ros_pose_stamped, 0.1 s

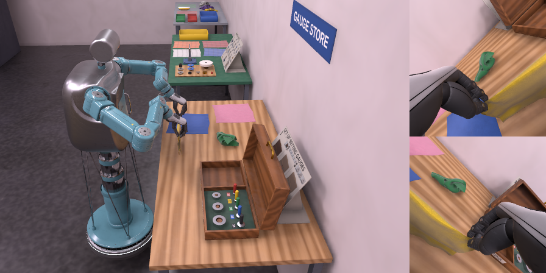R 432 -128 174, 0 0 -100, 100 -1 0, 0, tips 15 37 124, 25 50 125, 9 51 125. L 435 103 173, 0 0 -100, -100 1 0, 0, tips 15 -37 124, 25 -50 125, 6 -51 125. Base. Camera 470 -1682 1143, 5 84 -53, 100 -6 0
right_pose: {position: {x: 0.4323, y: -0.1276, z: 0.1737}, orientation: {x: 0.712, y: 0.703, z: -0.001, w: 0.001}}
right_gripper: {position: 0.0000}
right_thumb: {thumb_x: 0.0155, thumb_y: 0.0369, thumb_z: 0.1244}
right_index: {index_x: 0.0253, index_y: 0.0500, index_z: 0.1254}
right_middle: {middle_x: 0.0087, middle_y: 0.0511, middle_z: 0.1254}
left_pose: {position: {x: 0.4350, y: 0.1027, z: 0.1734}, orientation: {x: -0.704, y: 0.710, z: 0.000, w: 0.002}}
left_gripper: {position: 0.0000}
left_thumb: {thumb_x: 0.0153, thumb_y: -0.0365, thumb_z: 0.1245}
left_index: {index_x: 0.0249, index_y: -0.0496, index_z: 0.1255}
left_middle: {middle_x: 0.0065, middle_y: -0.0506, middle_z: 0.1254}
base: {forward: 0.0000, left: 0.0000, turn_left: 0.000}

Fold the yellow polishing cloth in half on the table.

right_pose: {position: {x: 0.4323, y: -0.1288, z: 0.1555}, orientation: {x: 0.709, y: 0.705, z: -0.001, w: 0.001}}
right_thumb: {thumb_x: 0.0176, thumb_y: 0.0582, thumb_z: 0.1158}
right_index: {index_x: 0.0210, index_y: 0.0393, index_z: 0.1208}
right_middle: {middle_x: 0.0057, middle_y: 0.0409, middle_z: 0.1198}
left_pose: {position: {x: 0.4351, y: 0.1033, z: 0.1555}, orientation: {x: -0.705, y: 0.710, z: 0.000, w: 0.003}}
left_thumb: {thumb_x: 0.0171, thumb_y: -0.0582, thumb_z: 0.1163}
left_index: {index_x: 0.0201, index_y: -0.0388, index_z: 0.1205}
left_middle: {middle_x: 0.0052, middle_y: -0.0407, middle_z: 0.1194}
base: {forward: -0.0001, left: 0.0000, turn_left: 0.000}
